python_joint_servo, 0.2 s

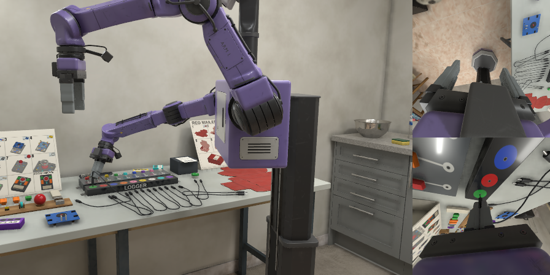R joints 72 50 88 34 -25 -78 -66, 623 -469 80, 28 47 -84, -86 51 0, 5. L joints 156 0 15 79 22 -93 43, 537 151 429, 0 0 -100, 0 -100 0, 94. Torso joints 832. Base. Camera 283 1118 503, -10 -98 -16, -100 9 1
right.servo_j([1.250, 0.867, 1.529, 0.597, -0.443, -1.370, -1.160])
right.gripper.move(0.005)
left.servo_j([2.719, -0.007, 0.267, 1.375, 0.379, -1.622, 0.754])
left.gripper.move(0.094)
torso.move(0.832)
base.move(0.000, 0.000, 0.000)

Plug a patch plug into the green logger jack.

right.servo_j([1.237, 0.844, 1.531, 0.558, -0.432, -1.374, -1.179])
right.gripper.move(0.000)
left.servo_j([2.716, -0.008, 0.268, 1.372, 0.380, -1.623, 0.755])
